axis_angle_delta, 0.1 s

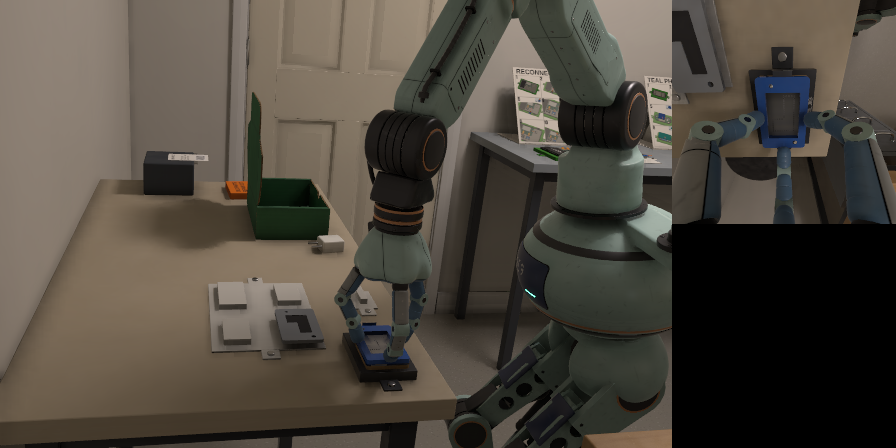R 381 386 40, 0 1 -100, -92 38 1, 50, tips 0 -34 147, 29 18 146, -28 16 146. Camera 519 1129 439, -8 -95 -32, -100 6 8

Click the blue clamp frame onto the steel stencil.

position: 0.0 0.0 -0.7; rotation: 0.91 0.33 -0.26 0.1; gripper: 3.5; thumb: 0.0 1.3 -0.4; index: -1.6 -1.1 -0.6; middle: 1.4 -0.8 -0.5
